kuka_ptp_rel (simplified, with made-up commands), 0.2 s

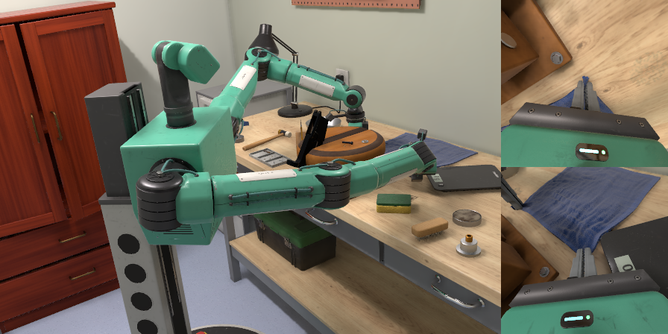R joints 83 -22 -95 31 -48 44 -57, 674 368 838, 1 81 -59, 100 -2 -1, 3. L joints -23 110 5 99 107 -69 11, 490 576 836, 0 -2 -100, 0 100 -2, 4. Torso joints 494. Camera 521 -1220 1536, -22 90 -38, 98 19 -11

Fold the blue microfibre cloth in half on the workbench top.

R: PTP_REL {A1 0.79, A2 0.74, A3 0.08, A4 1.78, A5 -0.12, A6 -0.66, A7 0.90}
L: PTP_REL {A1 2.08, A2 -0.17, A3 -0.70, A4 0.31, A5 -0.26, A6 -0.94, A7 0.03}
L: GRIP(3.6)
